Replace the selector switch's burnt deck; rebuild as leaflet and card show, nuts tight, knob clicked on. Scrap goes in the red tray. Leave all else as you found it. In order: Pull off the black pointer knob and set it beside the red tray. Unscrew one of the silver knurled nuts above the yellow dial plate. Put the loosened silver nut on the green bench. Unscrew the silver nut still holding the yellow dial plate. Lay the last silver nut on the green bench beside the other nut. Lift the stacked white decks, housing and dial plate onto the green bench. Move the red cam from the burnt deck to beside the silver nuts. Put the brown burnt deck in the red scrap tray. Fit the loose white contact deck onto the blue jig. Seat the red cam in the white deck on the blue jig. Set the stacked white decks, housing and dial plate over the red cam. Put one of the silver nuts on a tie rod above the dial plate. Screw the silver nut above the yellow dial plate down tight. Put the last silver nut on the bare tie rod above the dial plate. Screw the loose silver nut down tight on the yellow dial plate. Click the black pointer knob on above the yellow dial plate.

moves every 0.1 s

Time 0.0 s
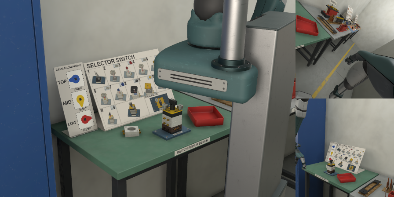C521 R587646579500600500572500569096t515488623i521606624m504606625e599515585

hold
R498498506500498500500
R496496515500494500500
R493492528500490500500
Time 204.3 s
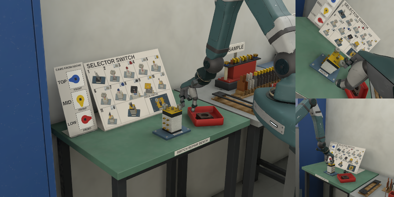C521 R539657642500600501443499582027t515519624i514578625m506544574e575521597

R497500487499498500500i501494500
R490500488500496500500
R484500492500495500500i502497500
R481501497500496500500
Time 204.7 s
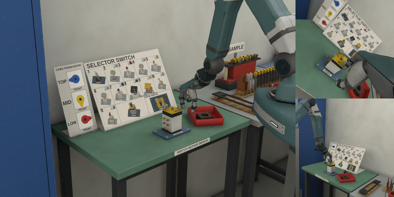C521 R537657637500600501440499580022t515519624i515569625m506543574e573520595

R481501504500497500500i501504501
R484501509i500506501
R491501511i499508501
R498500511500501500500i499508501
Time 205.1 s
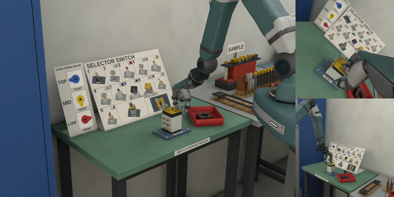C521 R531657640500600500438500578023t515519624i516570625m506544574e571522595

R505499511500503500500i499507501
R510500511500504500500
R513501508500504500500i498502500
R514501504500503500500i498498499
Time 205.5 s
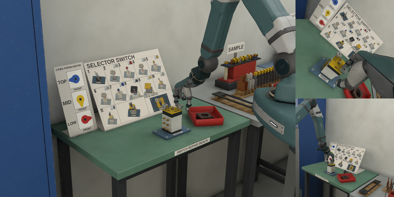C521 R534657644500600500441499581028t515519624i515580626m506544574e573522597

R515500499500502500500i499496499
R513499494500502500500i500495499
R509500490
R503500488500499500500i500495500
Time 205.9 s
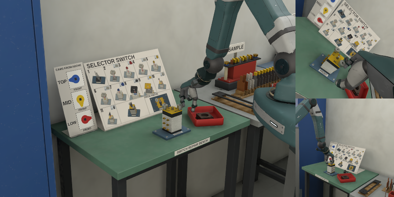C521 R539657642499600500444499583027t515519624i514578625m506544574e575521597

R496500487500497499500i501495500
R491500488500496499500i502494500
R484501492500496500500
R481501497500496500500
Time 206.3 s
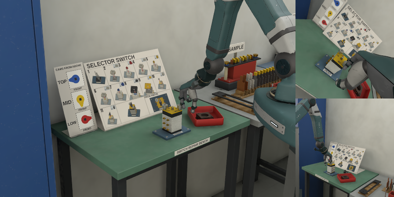C521 R537657637500600500440499580022t515519624i515568625m506543574e573521595

R481501504i500504501
R484501509500498500500i500507501
R491501511500500500500i499509501
R498500511500501500500i499509501
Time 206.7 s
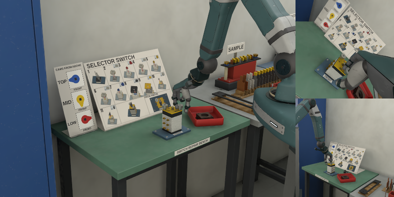C521 R531657640500600500438500579023t515519624i516571625m506544574e571522595

R505500511500503500500i499507501
R510500511500503500500
R513500508500503500500
R514500504500503500500
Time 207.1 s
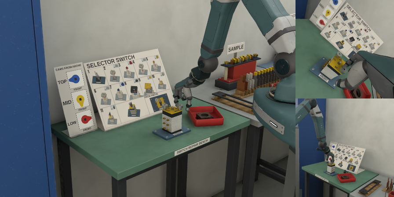C521 R534657644500600500441500581027t515519624i515580626m506544574e573522597

R514500499500503500500i499496499
R513500494i499495499
R509500490i500494499
R504500488500499500500i501495499
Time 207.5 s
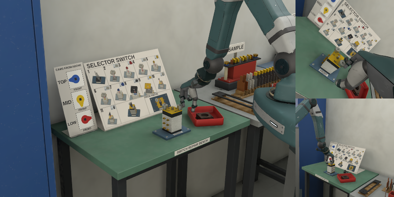C521 R539657642500600500443500583027t515519624i514578625m506544574e575521597

R497500487500497500500i501494499
R490500488500496500500
R484500492500496500500i502497500
R481501497500496500500i501501501
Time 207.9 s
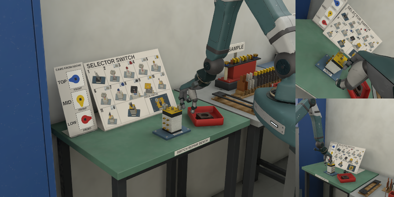C521 R537657637500600501440499580022t515519624i515569624m506543574e573521595

R481501504i501504502
R484501509500498500500i500507502
R491500511500500500500i499508502
R498500511i499508501
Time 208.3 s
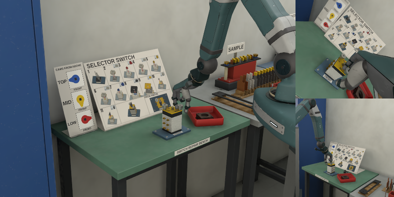C521 R531657640500600500438500579023t515519624i516571626m506544574e571522595

R505500511500503500500i499506500
R509500512500503500500i499505500
R504500511i498502500
R497500510i498499500
